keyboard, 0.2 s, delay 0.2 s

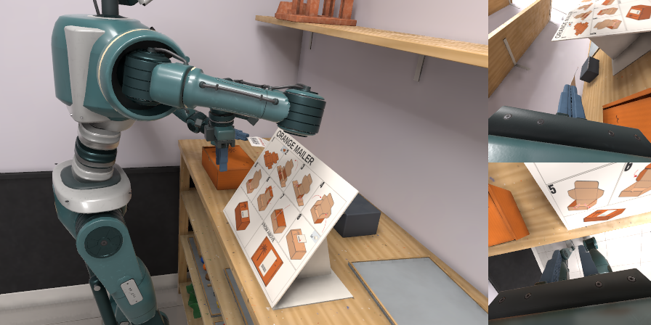R -30 424 1045, 4 100 8, 28 7 -96, 33. L 32 410 1257, 80 0 -60, -8 99 -11, 0. Base. Camera 1408, 3 37 93, 100 -8 0

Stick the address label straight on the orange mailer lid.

R> a4 f1 w22 i2 q1 l1 L> a31 f2 w26
